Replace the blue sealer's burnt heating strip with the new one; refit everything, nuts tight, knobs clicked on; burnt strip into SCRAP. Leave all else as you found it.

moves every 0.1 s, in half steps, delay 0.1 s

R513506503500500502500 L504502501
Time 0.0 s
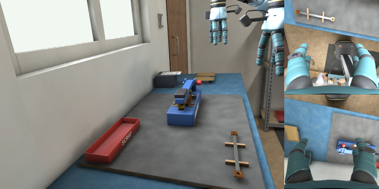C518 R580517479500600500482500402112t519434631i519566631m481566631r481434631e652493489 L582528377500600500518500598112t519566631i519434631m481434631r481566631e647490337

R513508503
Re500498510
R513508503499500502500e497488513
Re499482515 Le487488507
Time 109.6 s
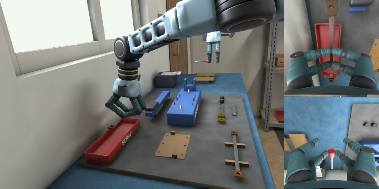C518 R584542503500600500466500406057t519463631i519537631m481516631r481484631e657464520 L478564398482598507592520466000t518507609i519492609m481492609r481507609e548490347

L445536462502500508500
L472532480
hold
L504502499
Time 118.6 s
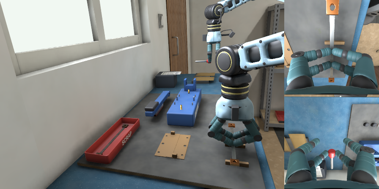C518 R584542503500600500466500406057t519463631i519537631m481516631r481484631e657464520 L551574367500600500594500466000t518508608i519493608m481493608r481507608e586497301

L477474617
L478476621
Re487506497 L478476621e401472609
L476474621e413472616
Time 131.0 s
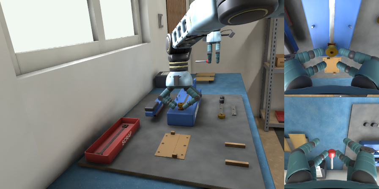C518 R584542503500600500466500406057t519463631i519537631m481516631r481484631e657464520 L525566409497599486594498466028t518522609i519478609m481480608r481520607e548487346

L492498469501500504500i500500501
L493498473
L498498484
hold
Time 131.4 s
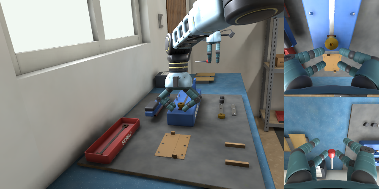C518 R584542503500600500466500406057t519463631i519537631m481516631r481484631e657464520 L524566404495599487594500466028t518522609i519478609m481479609r481522609e550487341

hold
hold
Lt500495500i500505499m500504500r500496500
hold
L502500500t500500501i500501499m500501500r500499500
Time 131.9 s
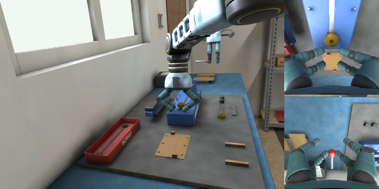C518 R584542503500600500466500406057t519463631i519537631m481516631r481484631e657464520 L523566403495599487594500466026t519521609i519479609m481479609r481521609e550487341

Lt500497498i500506497m500506497r500494497
Lt500499500i500501500m500501500r500500501
L504498499t500496498i500505498m500505498r500495498
L514498509t500494497i500508496m500508496r500492496
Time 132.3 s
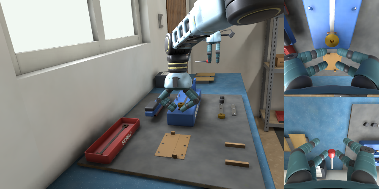C518 R584542503500600500466500406057t519463631i519537631m481516631r481484631e657464520 L523566403495599487594500466018t518517608i519484607m481484608r481516608e550487341

L533498525t500500501i500499501m500499501r500501501
L538500546r500503502
L525500562i500495503m500495503
L507502554
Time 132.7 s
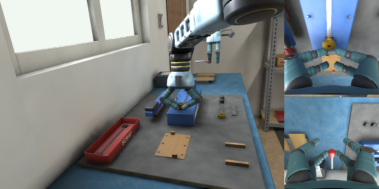C518 R583542503500600500466500406057t519463631i519537631m481516631r481484631e657464520 L526565406495599487594500466019t519516608i519481609m481486607r481515608e549487343

L481500517
L470498470i500503499
L479500437i500501500
L501502444
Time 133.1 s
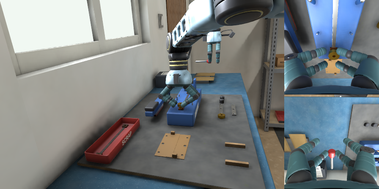C518 R584542504500600500466500406057t519463631i519537631m481516631r481484631e658464520 L525566412496599487594500466021t519519610i519482609m481483609r481517609e548487348

L525504486
L536502530
L527498561
L506498552
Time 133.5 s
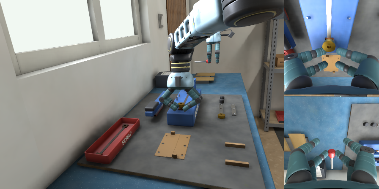C518 R583542503500600500466500406057t519463631i519537631m481516631r481484631e657464520 L526566406495599487594500466021t519517609i519480611m481483609r481517609e549488343

L481498513i500506497
L470498470
L479500439i500501499
L499502447
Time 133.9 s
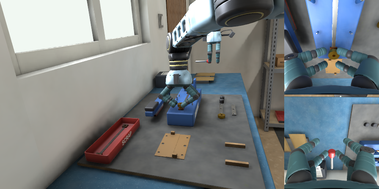C518 R584542504500600500466500406057t519463631i519537631m481516631r481484631e657464520 L525566411495599487594500466021t519520610i519483609m481483609r481517609e548488347

L525502486e502494493
L536500530
L529498561
L506500552i500503499
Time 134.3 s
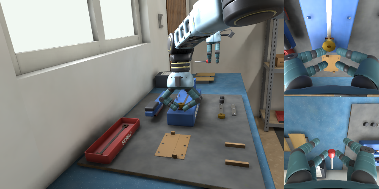C518 R583542503500600500466500406057t519463631i519537631m481516631r481484631e657464520 L526566406495599487594500466021t519517609i519480610m481483609r481517609e549487343

L481500515i500506498
L470498470
L479500439i500501500
L501500446
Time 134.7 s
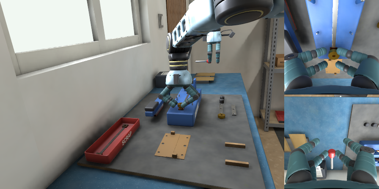C518 R584542504500600500466500406057t519463631i519537631m481516631r481484631e657464520 L525566411496599487594500466021t519520610i519483609m481483609r481517609e548487348

L525502486t500495498
L536502530t500498499
L527500559t500500499
L506500552t500501500i500503498
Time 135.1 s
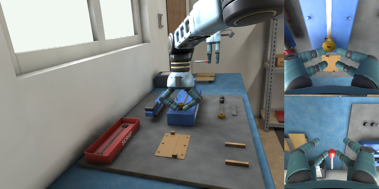C518 R583542503500600500466500406057t519463631i519537631m481516631r481484631e657464520 L526566406495599487594501466021t519517609i519480611m481483609r481517609e549488343

L481498513i500506497
L470498470
L479500439i500501499
L501502446t500497499
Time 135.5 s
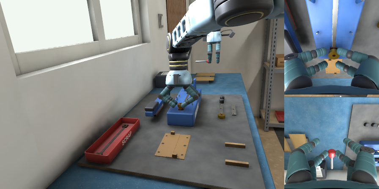C518 R584542504500600500466500406057t519463631i519537631m481516631r481484631e657464520 L525566411495599487594500466021t519520610i519483609m481483609r481517609e548488347

L525502486t500495498
L536500530e492492533
L527498561t500499500e484494562
L506498552i500503499
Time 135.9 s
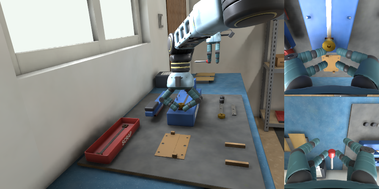C518 R583542503500600500466500406057t519463631i519537631m481516631r481484631e657464520 L526566406495599487594500466021t519517609i519480610m481483609r481517609e549488343

L481500515t500501500i500506498
L470500470
L479500439i500501500
L501500446
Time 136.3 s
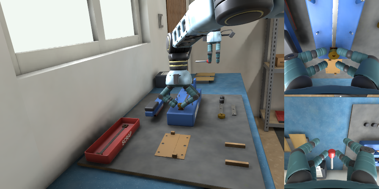C518 R584542504500600500466500406057t519463631i519537631m481516631r481484631e657464520 L525566411496599487594500466021t519520610i519483609m481483609r481517609e548487348

L525502486t500495498
L536502530t500498500
L527500561
L506500552
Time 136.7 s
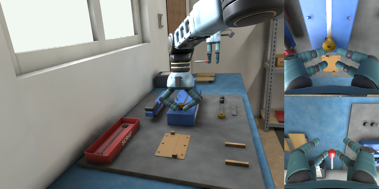C518 R583542503500600500466500406057t519463631i519537631m481516631r481484631e657464520 L526566406495599487594501466021t519517609i519480610m481483609r481517609e549488343

L481498513i500506497
L470498470
L481500439i500501499
L501502446
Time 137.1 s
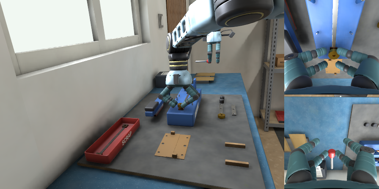C518 R584542504500600500466500406057t519463631i519537631m481516631r481484631e657464520 L525566411495599487594500466021t519520610i519483609m481483609r481517609e548488347

L525504486t500495498e502496493
L536500530t500499499
L527498561i500499501
L506498552i500503499
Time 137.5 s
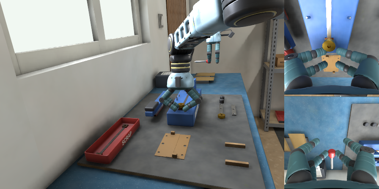C518 R583542503500600500466500406057t519463631i519537631m481516631r481484631e657464520 L526566406495599487594500466020t519517609i519480610m481483609r481517609e549487343

L481500515
L470498470
L479500439
L491500436
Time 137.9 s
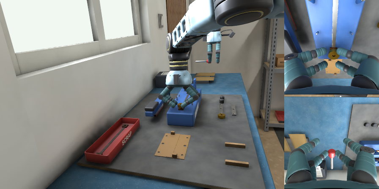C518 R584542504500600500466500406057t519463631i519537631m481516631r481484631e657464520 L525566411496599487594500466021t519520610i519483609m481483609r481517609e548488348

L496502460t500495499
Lt500498500
hold
hold
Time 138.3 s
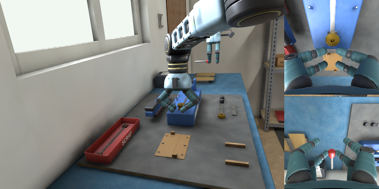C518 R583542503500600500466500406057t519463631i519537631m481516631r481484631e657464520 L523566403495599487594500466018t519517609i519483609m481483609r481517609e550488340

L504500499t500501500
hold
hold
L503500497
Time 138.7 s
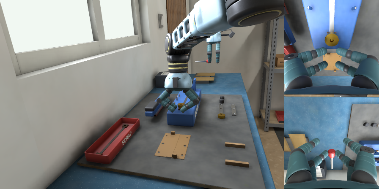C518 R584542503500600500466500406057t519463631i519537631m481516631r481484631e657464520 L523566403495599487594500466018t519517609i519483609m481483609r481517609e550488340

hold
hold
hold
hold
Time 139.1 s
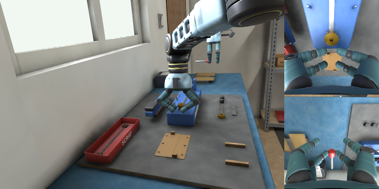C518 R584542503500600500466500406057t519463631i519537631m481516631r481484631e657464520 L523566403495599487594500466019t519517609i519483609m481483609r481517609e550488340

L523500517
L538500538
L535500557
L515500562
L492500535
